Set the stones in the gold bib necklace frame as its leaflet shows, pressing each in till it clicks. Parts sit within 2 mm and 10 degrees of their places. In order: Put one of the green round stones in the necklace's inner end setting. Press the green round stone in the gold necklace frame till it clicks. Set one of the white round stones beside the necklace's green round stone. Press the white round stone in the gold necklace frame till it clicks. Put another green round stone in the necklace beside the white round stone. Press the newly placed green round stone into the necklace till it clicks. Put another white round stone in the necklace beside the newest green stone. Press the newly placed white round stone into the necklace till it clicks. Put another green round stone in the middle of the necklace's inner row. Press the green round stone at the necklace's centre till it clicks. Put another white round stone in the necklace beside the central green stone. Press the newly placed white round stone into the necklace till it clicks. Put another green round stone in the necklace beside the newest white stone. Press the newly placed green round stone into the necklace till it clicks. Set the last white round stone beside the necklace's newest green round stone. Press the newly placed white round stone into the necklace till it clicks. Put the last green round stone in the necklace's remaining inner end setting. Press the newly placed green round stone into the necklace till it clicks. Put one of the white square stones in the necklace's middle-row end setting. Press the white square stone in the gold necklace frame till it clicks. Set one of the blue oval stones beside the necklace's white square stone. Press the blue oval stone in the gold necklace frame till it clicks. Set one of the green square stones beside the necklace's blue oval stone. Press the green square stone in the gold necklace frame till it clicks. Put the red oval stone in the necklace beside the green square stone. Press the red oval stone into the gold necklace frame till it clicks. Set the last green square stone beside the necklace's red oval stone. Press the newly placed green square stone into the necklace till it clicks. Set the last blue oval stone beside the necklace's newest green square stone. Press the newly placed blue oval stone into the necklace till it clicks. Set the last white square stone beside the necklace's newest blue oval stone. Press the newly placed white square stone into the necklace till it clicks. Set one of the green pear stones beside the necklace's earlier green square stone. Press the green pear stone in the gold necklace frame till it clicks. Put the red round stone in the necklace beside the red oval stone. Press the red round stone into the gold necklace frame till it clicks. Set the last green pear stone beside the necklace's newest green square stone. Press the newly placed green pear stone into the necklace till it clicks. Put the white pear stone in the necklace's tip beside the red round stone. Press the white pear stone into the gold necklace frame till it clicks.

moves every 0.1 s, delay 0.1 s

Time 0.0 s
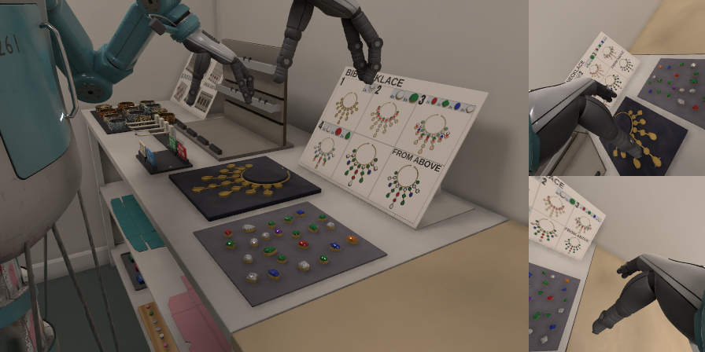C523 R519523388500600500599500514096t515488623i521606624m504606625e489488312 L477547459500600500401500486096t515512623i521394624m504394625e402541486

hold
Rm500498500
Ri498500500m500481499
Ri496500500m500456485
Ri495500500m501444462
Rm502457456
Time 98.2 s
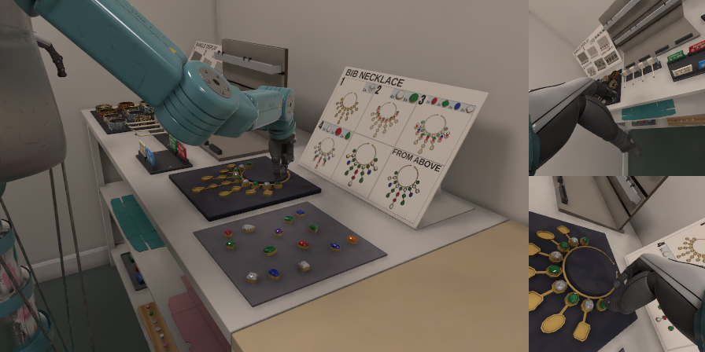C523 R510597481500600500535500594013t516527625i515567626m507543574e476535393 L350547533500600500449500414096t515512623i521394624m504394625e282541491

R500505499
R500505499t499501500
hold
hold
R500499499
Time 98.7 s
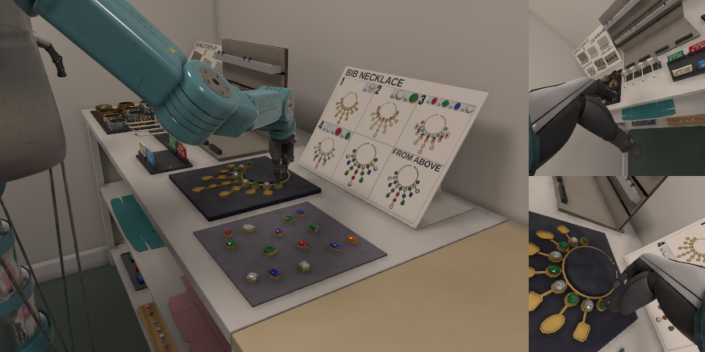C523 R510597481500600500535500594014t516526625i515567626m507543574e476535394 L349547533500600500449500414096t515512623i521394624m504394625e282541491

R500492496
R498486483501501500500
R495485467
R493489454
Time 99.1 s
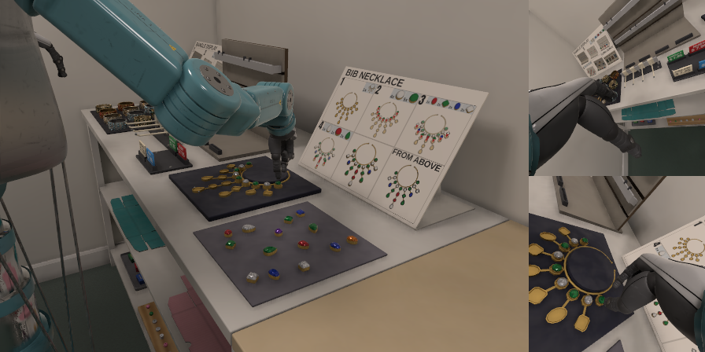C523 R510594477500600500535500594013t515527625i515567626m507543574e477534390 L350547533500600500449500414096t515512623i521394624m504394625e282541491

R493493448500501500500
R492497445
R491498445
R491499447
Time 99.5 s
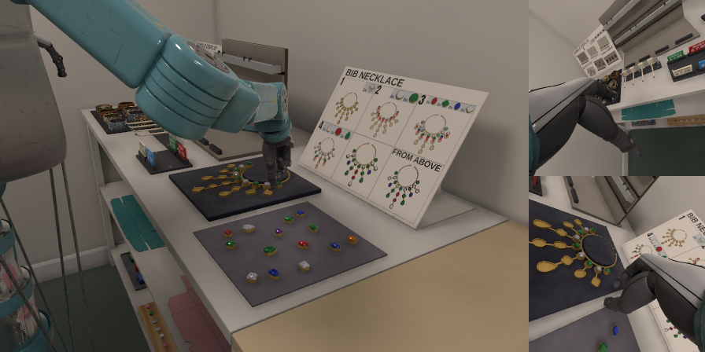C523 R506591454500600501536499593013t515527625i515567626m507543574e478525368 L350547533500600500449500414096t515512623i521394624m504394625e282541491

R492500449
R492502451e491472467
R491502452e479488466
R492503449499501501500e473491465
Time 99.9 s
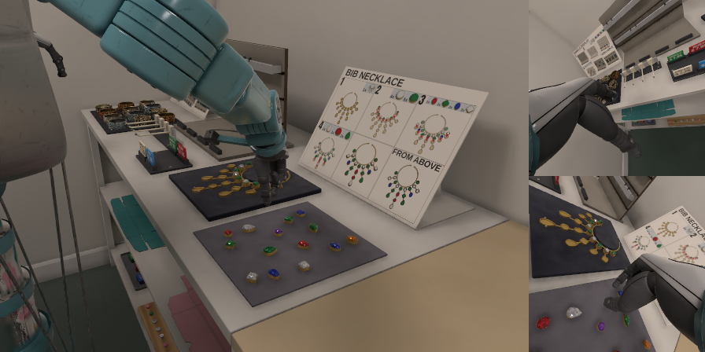C523 R503591434500600501536499593013t515527625i515567626m507543574e476510351 L350547533500600500449500414096t515512623i521394624m504394625e281541491

R492504446e470490466
R492506444499501500500e466492468
R492507443e462495470
R492507445499501500500e461499475
